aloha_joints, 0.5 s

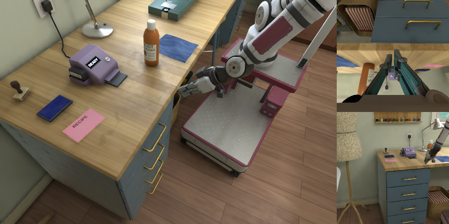R joints -38 41 -42 135 113 -17 -30, 658 -145 260, 13 -65 -75, 98 19 1, 5. Torso joints 410. Camera 1197 125 856, -53 -33 -78, -58 81 5
[-0.666, 0.713, -0.728, 2.361, 1.978, -0.300, -0.529, 0.04, 0.410]

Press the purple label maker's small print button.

[-0.423, 0.568, -0.765, 2.285, 1.939, -0.311, -0.811, 0.06, 0.411]
